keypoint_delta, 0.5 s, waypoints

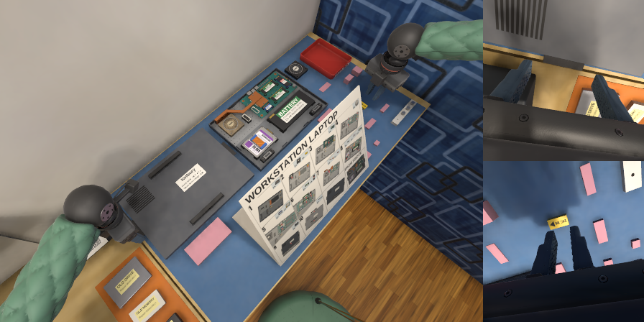R 419 719 580, 0 100 0, 60 0 -80, 19. L -319 727 146, 0 100 0, 71 0 -70, 80. Base. Camera 793, -2 90 43, 100 2 0

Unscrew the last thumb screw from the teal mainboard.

R321499556506501506493501498 L500499499501501500501500500 B500500500
